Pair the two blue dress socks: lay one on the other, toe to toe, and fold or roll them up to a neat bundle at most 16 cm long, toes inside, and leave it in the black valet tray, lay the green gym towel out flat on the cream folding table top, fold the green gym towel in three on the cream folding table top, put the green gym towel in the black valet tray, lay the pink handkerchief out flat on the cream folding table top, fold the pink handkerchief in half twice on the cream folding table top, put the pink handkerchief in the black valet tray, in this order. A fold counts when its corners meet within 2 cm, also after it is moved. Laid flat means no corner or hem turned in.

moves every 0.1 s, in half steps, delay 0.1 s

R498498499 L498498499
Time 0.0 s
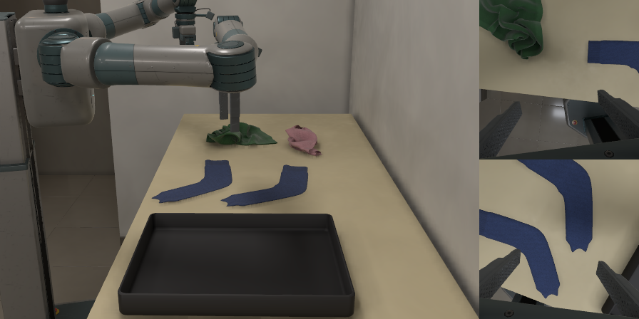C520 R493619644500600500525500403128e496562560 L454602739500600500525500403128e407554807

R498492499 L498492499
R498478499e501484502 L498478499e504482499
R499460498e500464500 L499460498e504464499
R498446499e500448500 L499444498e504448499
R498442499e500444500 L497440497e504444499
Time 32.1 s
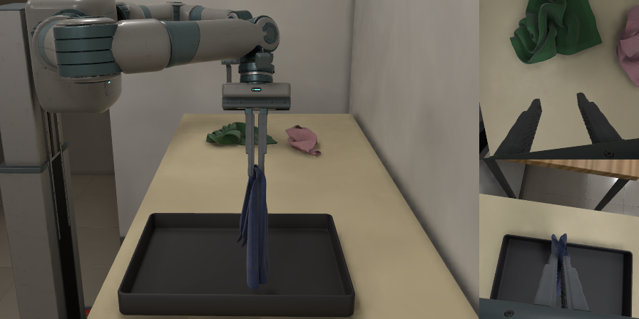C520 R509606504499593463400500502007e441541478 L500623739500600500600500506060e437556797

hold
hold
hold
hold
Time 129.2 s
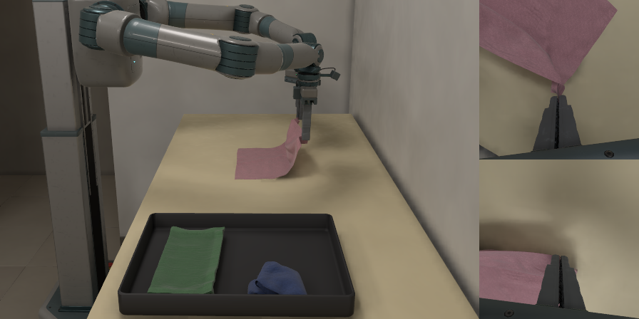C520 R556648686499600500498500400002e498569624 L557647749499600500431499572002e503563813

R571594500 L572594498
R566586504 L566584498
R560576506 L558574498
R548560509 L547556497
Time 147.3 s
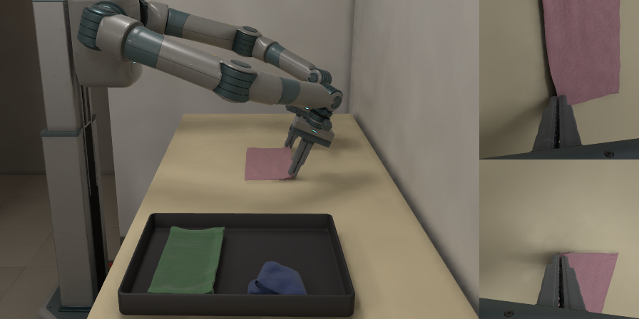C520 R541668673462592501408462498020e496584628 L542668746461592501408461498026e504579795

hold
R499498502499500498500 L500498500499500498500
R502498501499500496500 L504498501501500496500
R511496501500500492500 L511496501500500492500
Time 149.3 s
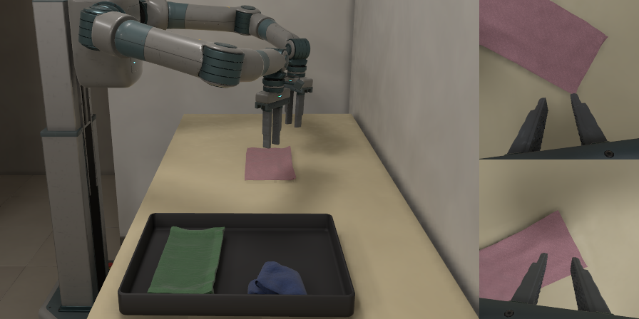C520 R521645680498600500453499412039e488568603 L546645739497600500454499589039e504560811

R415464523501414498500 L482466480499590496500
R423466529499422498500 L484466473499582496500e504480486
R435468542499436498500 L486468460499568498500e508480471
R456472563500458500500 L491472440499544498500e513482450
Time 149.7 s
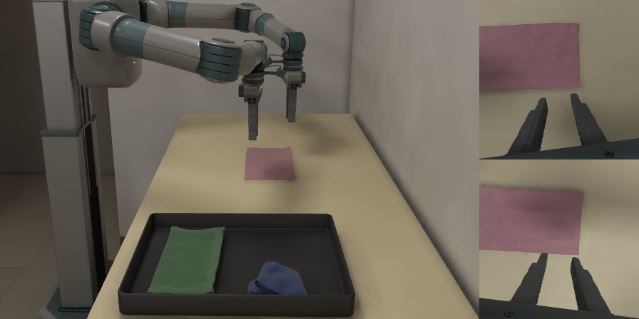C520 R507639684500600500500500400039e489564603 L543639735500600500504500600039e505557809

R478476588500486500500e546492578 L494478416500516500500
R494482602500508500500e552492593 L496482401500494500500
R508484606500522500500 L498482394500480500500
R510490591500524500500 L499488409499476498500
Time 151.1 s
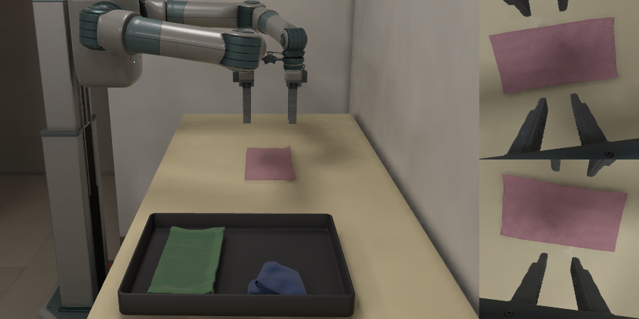C520 R505635710500600500498500400039e500563626 L543634709500600500502500600039e508555786

hold
hold
hold
R498512501500500500540 L498512501500500500540
R500530500500500500540 L498530501500500500540
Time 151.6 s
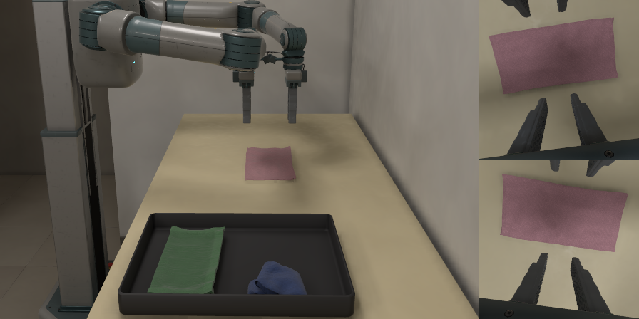C520 R505635710500600500498500400050e500563626 L543634709500600500502500600050e508555787

R502564501500500500539 L496564501500500500539
R506592500 L496592501
R507614502 L494612502
R507620502 L494620502498500501500e490574488
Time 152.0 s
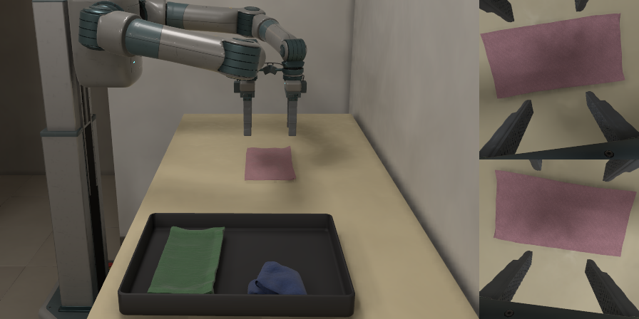C520 R507649710500600499498499400089e499572627 L542648709500600500502500600089e508564785

R504610501 L494612502e490566486
R502596501 L497596503
R502576499 L496574501
R500558500 L496556501
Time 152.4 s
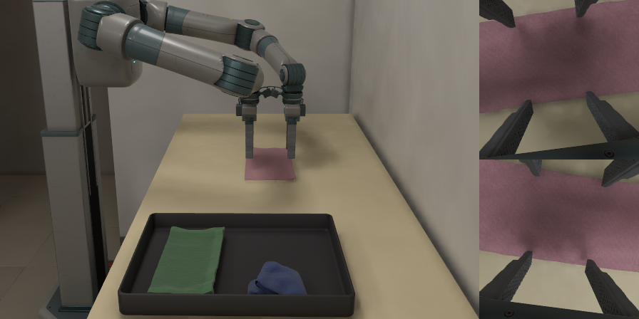C520 R508666710500600499498499400089e497582628 L542666710499600500502500600089e506574783

R498538501 L496538501
R498524501 L498524501
L498512501
hold
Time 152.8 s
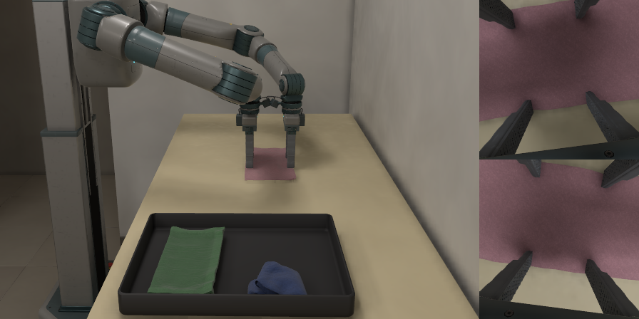C520 R508671710500600500498500400089e496585629 L542671709500600500502500600089e505577782

R498504501500500500500
hold
hold
R498502501500500500492 L498502501500500500492
hold
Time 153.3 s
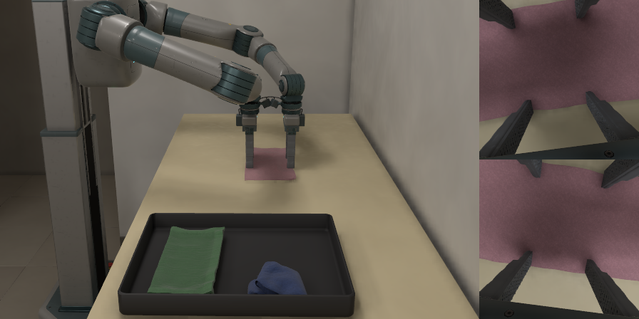C520 R508671710500600500498500400081e496585629 L542671709500600500502500600083e505577782

R498502501500500500492 L498502501500500500492
hold
R498502501500500500492 L499502502500500500492
hold
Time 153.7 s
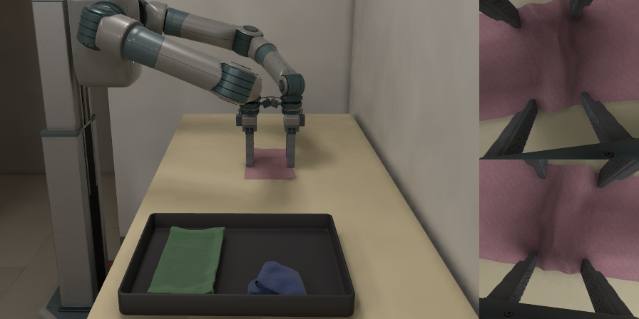C520 R508671710500600500498500400066e496585629 L542671709500600500502500600067e505577782

R496502501500500500492 L499502502500500500492
hold
R496502501500500500492 L497502503500500500492
hold
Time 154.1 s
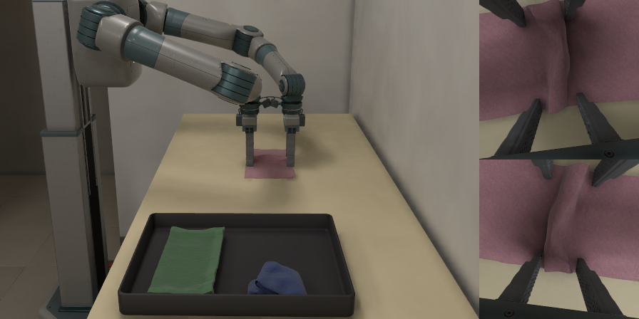C520 R508671710500600500498500400050e496585629 L542671709500600500502500600051e505578782

R498502501500500500492 L496502501500500500492
hold
R498502501500500500492 L498502501500500500492
hold
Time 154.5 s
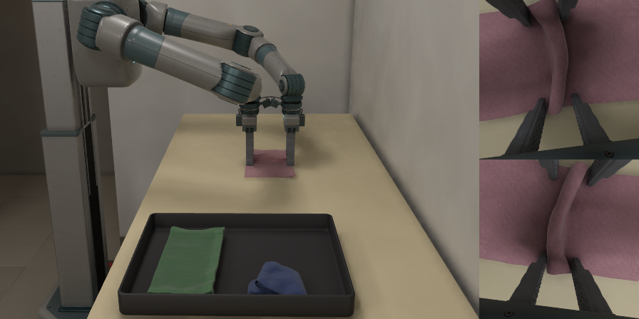C520 R508671710500600500498500400034e496585629 L542671709500600500502500600035e505578782

R498502501500500500492 L499502502500500500492
hold
R498502499500500500492 L499502502500500500492
hold
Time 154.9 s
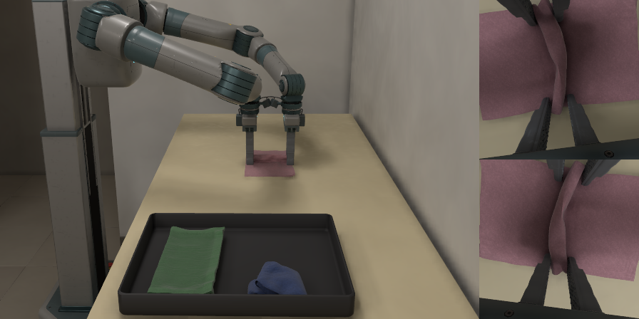C520 R508671710500600500498500400018e496585629 L542671709500600500502500600020e505578782

R496502499500500500492 L498502501499500498492
hold
R496504501501500502495 L498502501500500500495
hold
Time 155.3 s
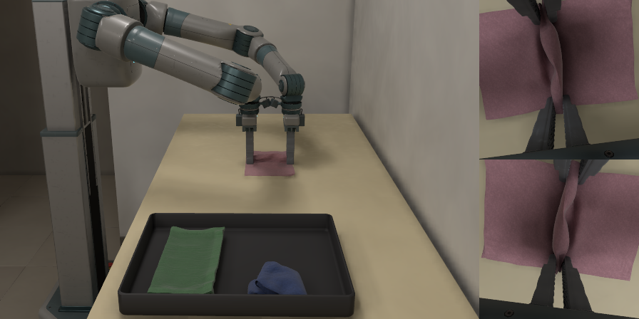C520 R508671710501600500498500400008e496585628 L542671709500600500503500600011e505577782

hold
hold
R498498501500500500500 L498498501500500500495
hold
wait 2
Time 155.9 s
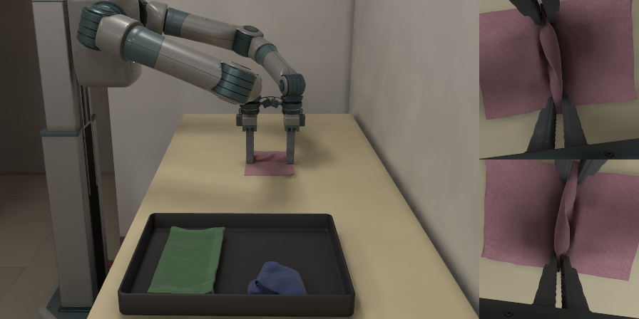C520 R508671710500600500498500400008e496585628 L542671709499600500503500600011e505578782

hold
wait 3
R498498501500500500538 L498498501500500500535
hold
hold
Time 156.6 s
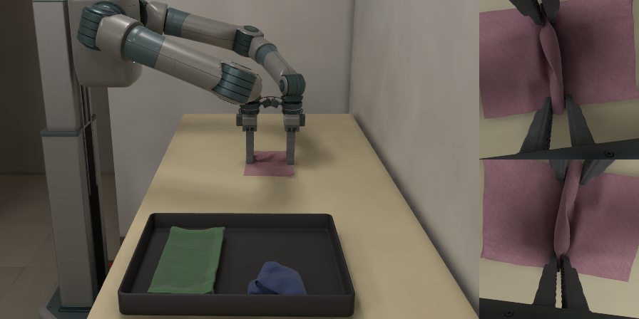C520 R508671710500600500498500400007e496585628 L542671709499600500503500600046e505577782

hold
hold
hold
hold
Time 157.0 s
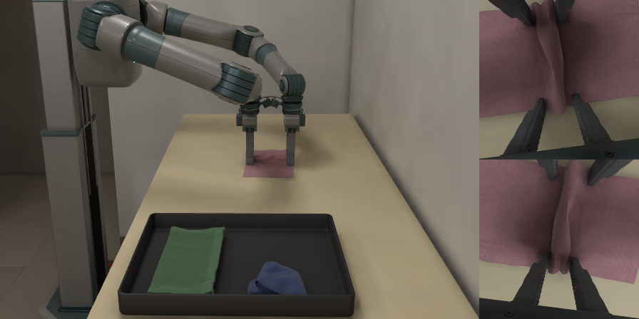C520 R508671710500600501498501400046e496585628 L542671709499600500503500600046e505577782

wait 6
L498498501499498498500
hold
hold
hold
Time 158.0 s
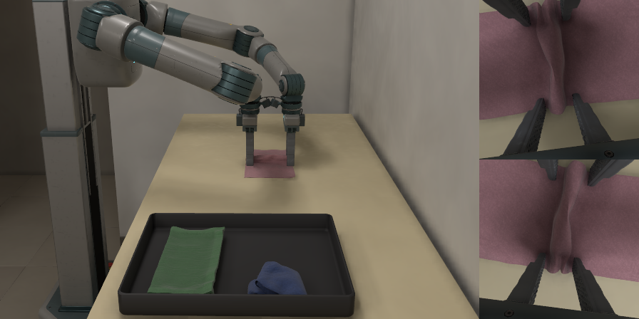C520 R508671710500600501498501400046e496585628 L542671709500600500502500600046e505577782

R498498501 L498496501
R498496501 L498494501
hold
hold
hold
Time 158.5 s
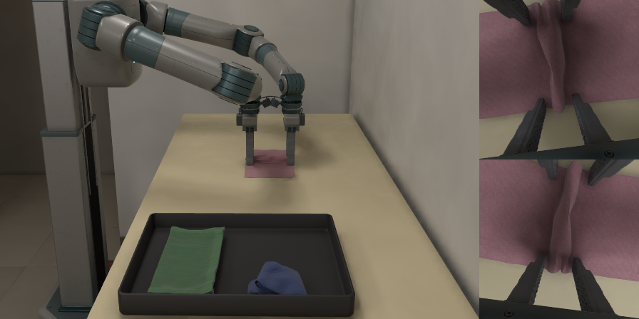C520 R508671710500600501498501400046e496585628 L542671709500600500502500600046e506577782

R498498501498500501492 L496498501500500500492
hold
R496498501500500500492 L496498501500500500492
R496498501500500500492
R498498501500500500492 L498498501500500500492
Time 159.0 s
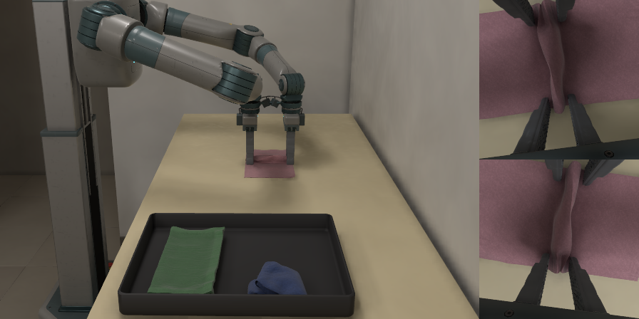C520 R508671710500600500498500400029e496585628 L542671709500600500502500600031e506577782

R498498501500500500492
R498498501499500498492 L498498501500500500492
R498498501499500498492
R498498501500500500492 L498498501500500500494
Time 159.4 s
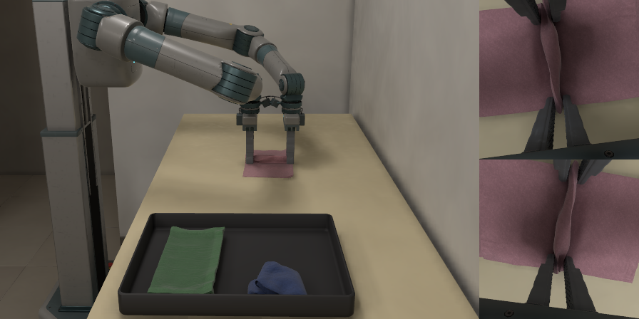C520 R508671710500600500498500400013e496585628 L542671709500600500502500600015e506577782

R498498501500500500494
R498498501500500500497 L498498501500500500497
hold
hold
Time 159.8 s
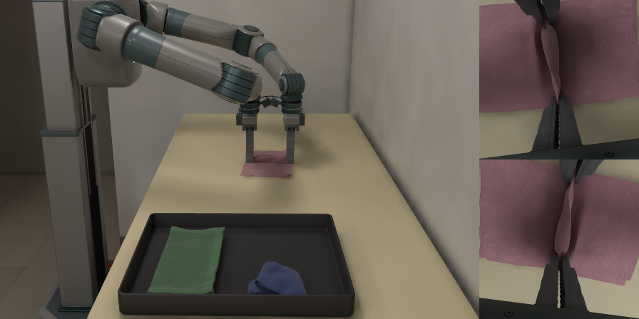C520 R508671710500600500498500400004e496585628 L542671709500600500502500600003e506577782

hold
R498502501 L498500501
R498504501 L498502501
L498504501
R498502501
L499500502
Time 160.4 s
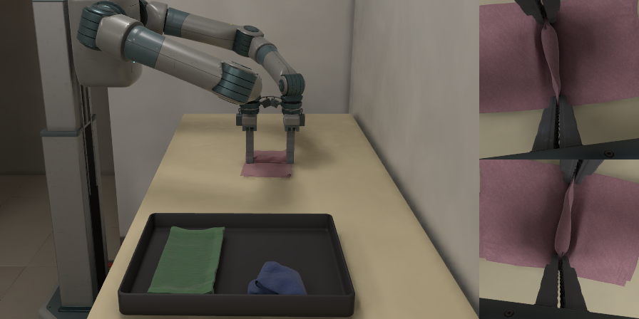C520 R508671710500600500498500400004e496585628 L542671709500600500502500600003e505578782

hold
hold
R498502501500500500540 L498500501500500500540
R498502501500500500540 L498500501500500500540
R498500501500500500540 L498500501500500500540
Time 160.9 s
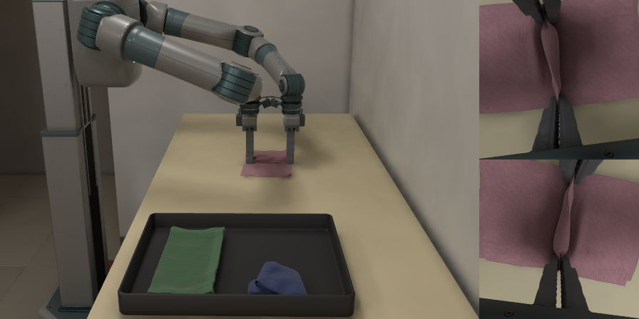C520 R508671710500600500498500400037e496585628 L542671709500600500502500600020e505578782

R498500501500500500519 L498498501500500500529
hold
hold
hold
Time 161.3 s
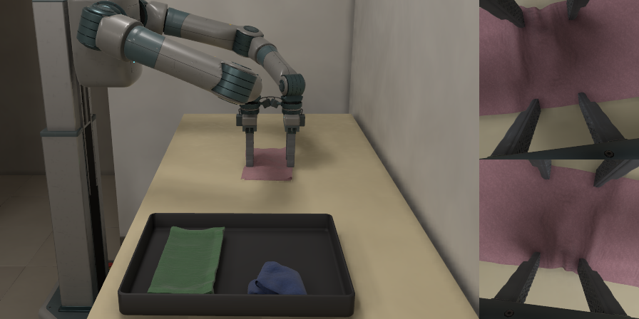C520 R508671710500600500498500400063e496585628 L542671709499600500502500600064e505578782

hold
R498500501500500500534
hold
hold
hold
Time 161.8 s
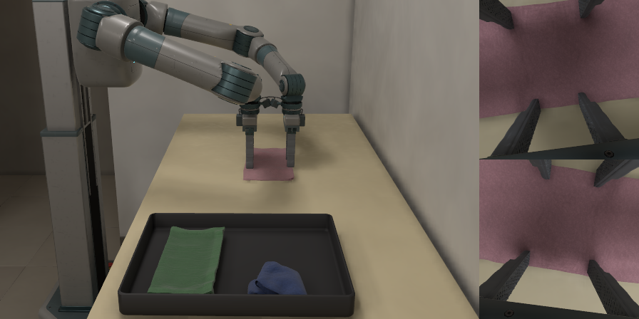C520 R508671710500600500498500400097e496585628 L542671709499600500502500600064e505578782

hold
hold
R498502501 L498502501
L498504501
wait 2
R498502501500500500492 L499504502499500498492
hold
R498502501500500500492 L497504503500500500492
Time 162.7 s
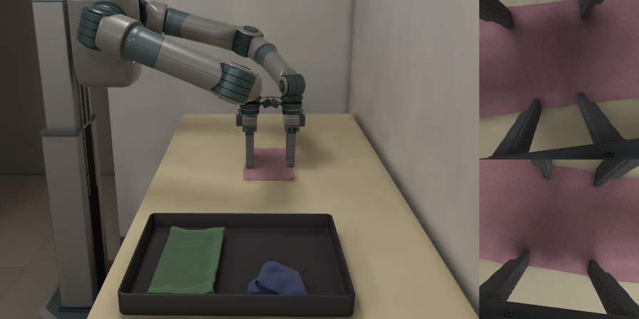C520 R508671710500600500498500400089e496585628 L542671709500600500502500600056e505578782

R498502501500500500492
R498502501500500500492 L496504501500500500496
hold
hold
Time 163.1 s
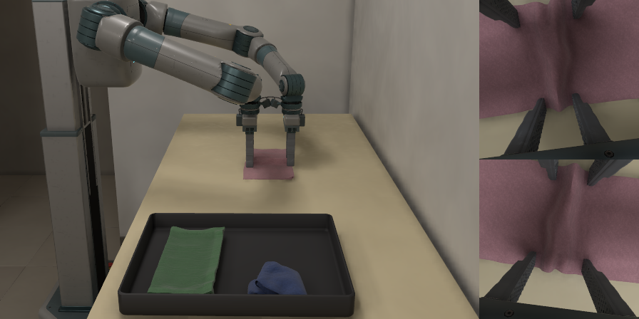C520 R508671710500600500498500400077e496585628 L542671709500600500502500600044e505578782

hold
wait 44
R498492501
R498482501
R498480501
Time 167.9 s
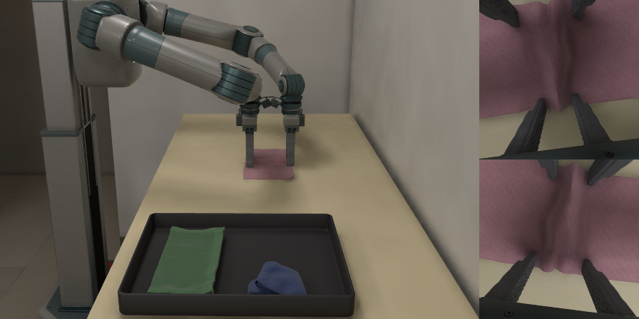C520 R508671710500600500498500400077e496585628 L542671709500600500502500600044e505578782

hold
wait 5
R500500500
hold
hold
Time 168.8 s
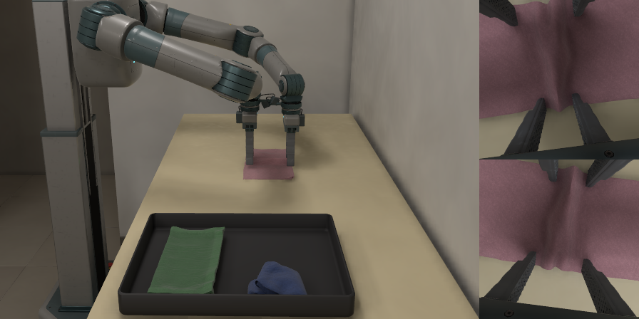C520 R508669710500600500498500400077e496584628 L542671709500600500502500600044e505578782

hold
R498500501500500500470
hold
hold
R498498501
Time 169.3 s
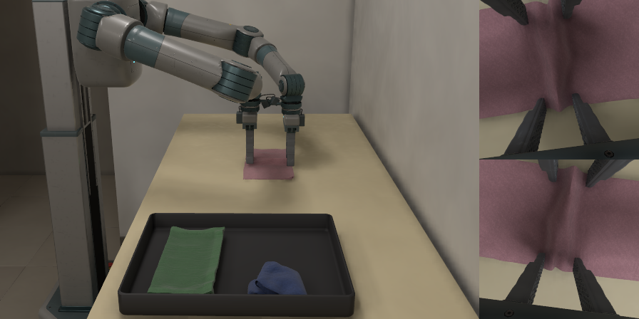C520 R508669710500600500498500400047e496584628 L542671709500600500502500600044e505578782

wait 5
R498504501
R498510501
R498516501
R498516501
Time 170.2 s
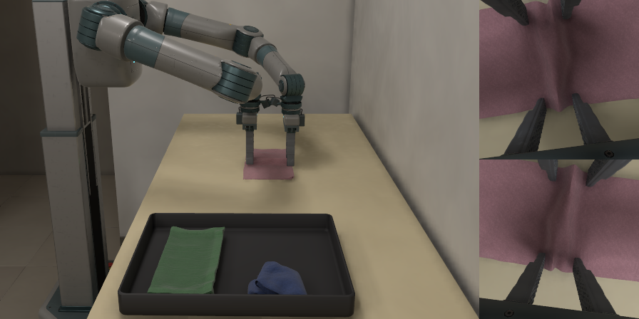C520 R508670710500600500498500400047e496584628 L542671709500600500502500600044e505578782

hold
hold
R498504501
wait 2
R498504501500500500492 L498504501500500500492
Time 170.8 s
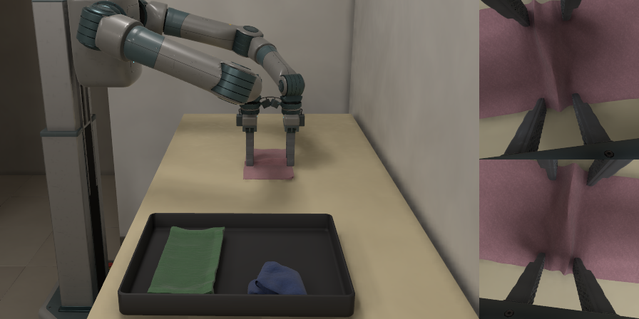C520 R508671710500600500498500400047e496585628 L542671709500600500502500600044e505578782

hold
R498504501500500500492 L498504501500500500492
hold
R498504501500500500492 L497504503500500500492
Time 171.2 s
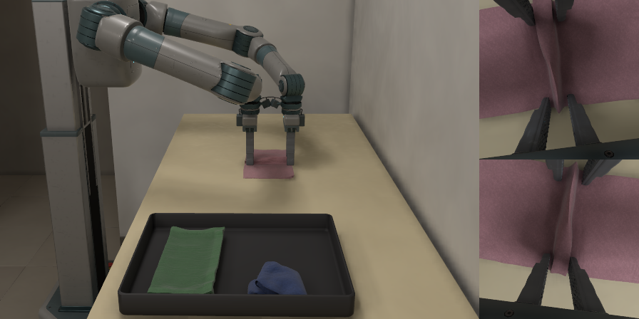C520 R508671710500600500498500400032e496585628 L542671709500600500502500600029e505578782

hold
R498504501500500500492 L497504503500500500492
hold
R496504501500500500493 L498504501500500500494
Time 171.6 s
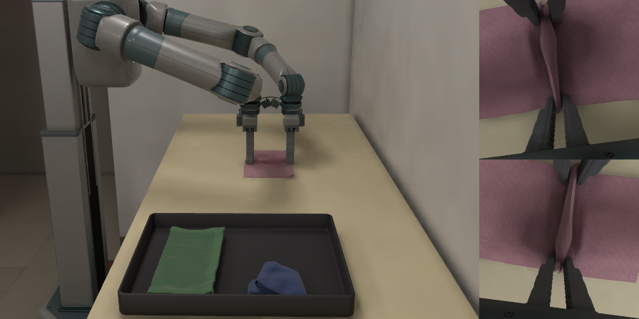C520 R508671710500600500498500400016e496585628 L542671709500600500502500600013e505578782

hold
R496504501500500500497 L498504501500500500497
hold
hold
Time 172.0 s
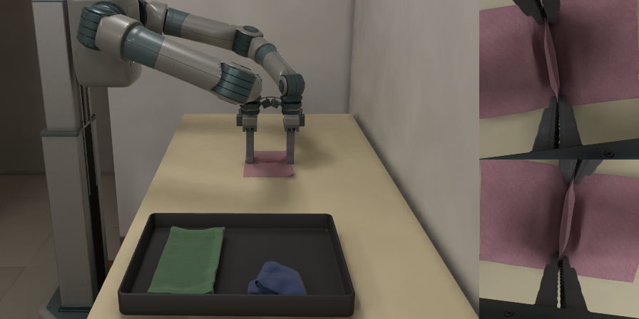C520 R508671710500600500498500400005e496585628 L542671709500600500502500600003e505578782

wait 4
R498502501 L498502501
R498500501 L498500501
R498494501 L498496501
R496482501 L499484502
R496466501 L498468501
R496446499 L498446501
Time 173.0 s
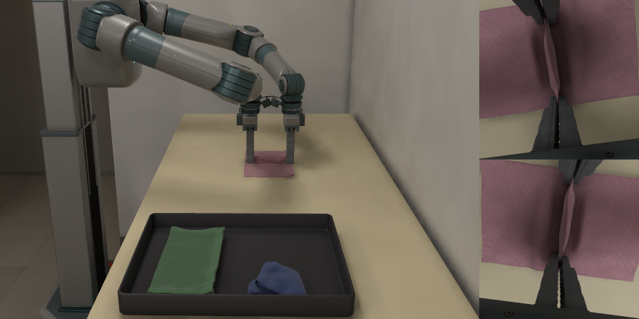C520 R508669710500600500498500400005e496584628 L542669709500600500502500600003e506577783

R496430495 L494428495
R494412485 L494412487
R494402473 L492402473e509444487
R489396455 L489396455e509442466
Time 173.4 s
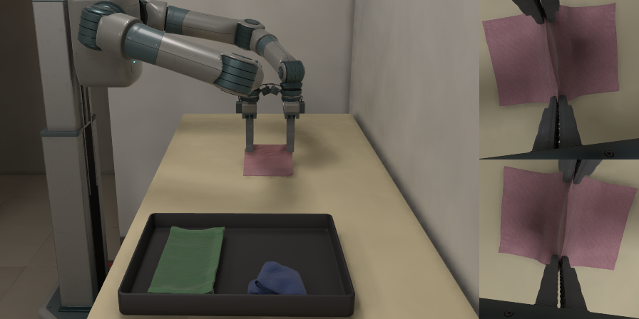C520 R507656708500600500498500400005e497576625 L541656707500600500502500600003e507569783

R487396439 L486394437e506442450
R483406420 L483406420e502452429
R481420407 L481420407e497460418
R479442400498498501500 L480442402e493474404
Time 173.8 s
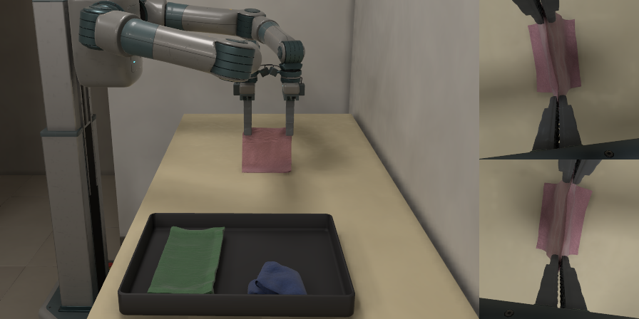C520 R505640696500600501498501400005e493565612 L539640695500600500502500600003e508560773

R480462404 L479460406e488484410
R485476425 L483476426
R489486449 L489484447
R493492475 L493492475
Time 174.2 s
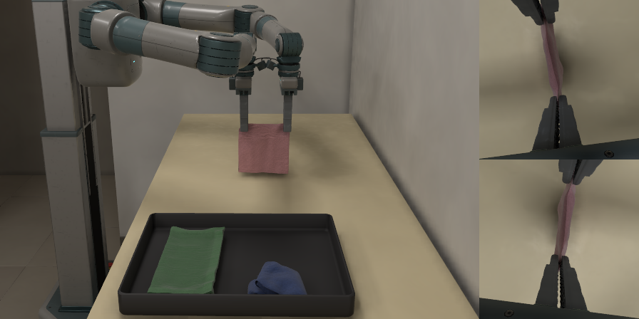C520 R503635681500600500499500400005e486561599 L537635681500600500502500600003e506557760

hold
L498498501
hold
hold
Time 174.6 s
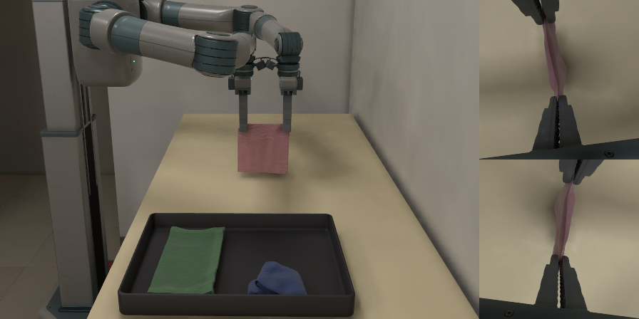C520 R503634680500600500499500400005e485561598 L537634679500600500502500600003e506557759

hold
hold
hold
hold
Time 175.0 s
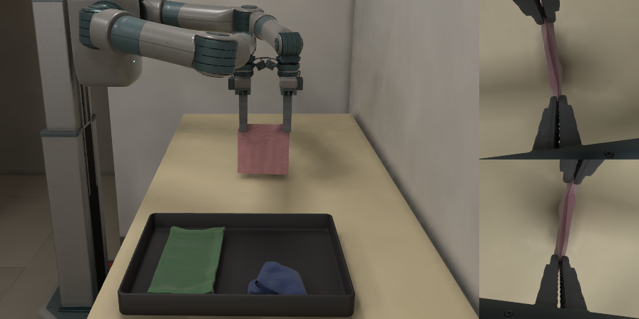C520 R503634680500600500499500400005e485561598 L536634679500600500502500600003e506557759

hold
hold
hold
hold
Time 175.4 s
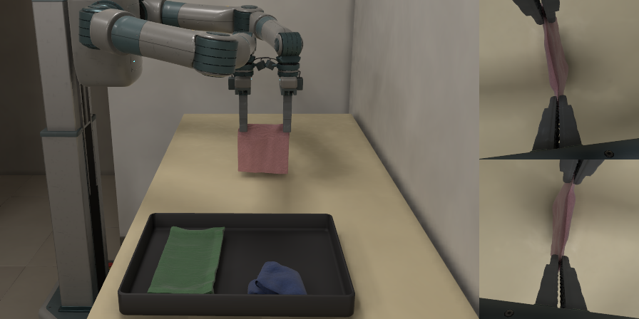C520 R503634680500600500499500400005e485561598 L536634679500600500502500600003e506557759

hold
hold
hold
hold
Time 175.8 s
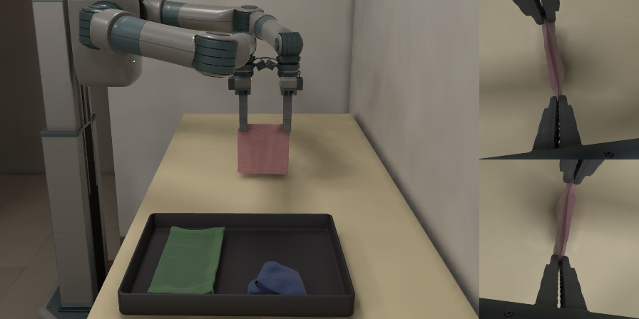C520 R503634680500600500499500400005e485561598 L536634679500600500502500600003e506557759

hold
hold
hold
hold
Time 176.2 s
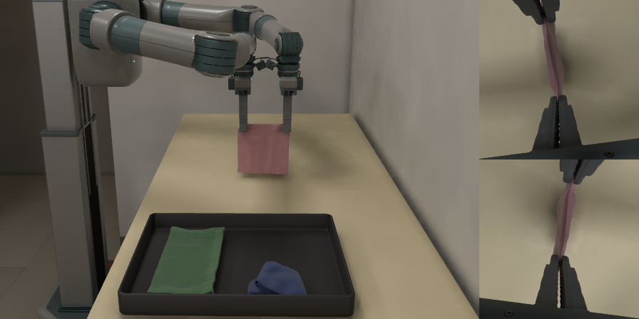C520 R503634680500600500499500400005e485561598 L536634679500600500502500600003e506557759

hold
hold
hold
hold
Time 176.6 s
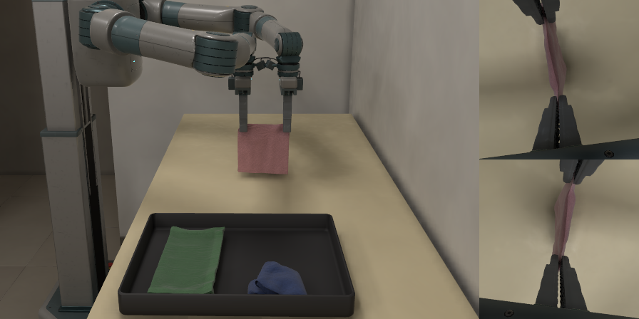C520 R503634680500600500499500400005e485561598 L536634679500600500502500600003e506557759

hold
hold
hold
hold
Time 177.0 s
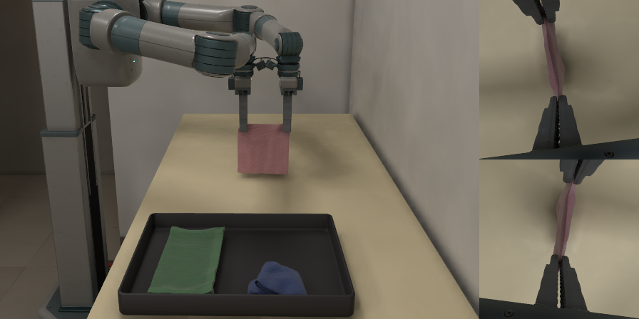C520 R503634680500600500499500400005e485561598 L536634679500600500502500600003e506557759

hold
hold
R498504507 L498504507
R498512515 L498512515498498501500
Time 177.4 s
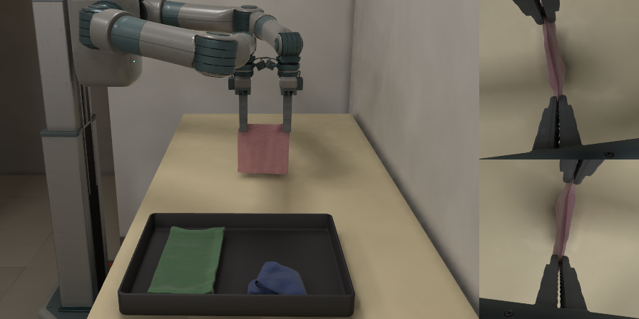C520 R503634680500600500499500400005e485561598 L536634679500600500502500600003e506557759

R499524534498500501500 L499524534
R500530552 L500530552496498501500
R501532575496500499500 L501532575494498502500
R500530592494500500500 L500528592494498500500e510516599
